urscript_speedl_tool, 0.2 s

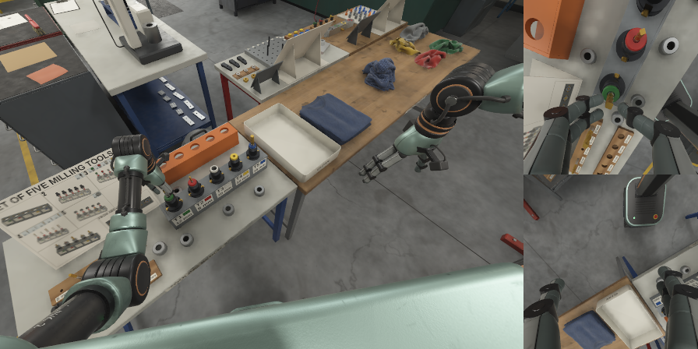R 336 455 326, 0 100 0, -99 0 -16, 126, tips 0 -75 146, 12 74 147, -12 74 147. L -346 663 390, -4 100 4, 87 5 -49, 19, tips 0 18 145, 12 -18 146, -12 -17 146. Base. Camera 875, 0 82 57, 100 0 0

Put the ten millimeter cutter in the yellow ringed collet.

speedl(in_tool([0.000, 0.000, 0.000, 0.00, 0.00, 0.00]), a=5) # right
rq_move(0) # right
set_thumb([0.000, 0.000, 0.000]) # right
set_index([0.000, 0.000, 0.000]) # right
set_middle([0.000, 0.000, 0.000]) # right
speedl(in_tool([-0.041, -0.021, -0.106, 0.00, 0.00, 0.00]), a=5) # left
rq_move(223) # left
set_thumb([0.000, 0.009, 0.002]) # left
set_index([0.000, -0.005, 0.005]) # left
set_middle([0.000, -0.005, 0.005]) # left
set_base([0.000, 0.000, 0.00])
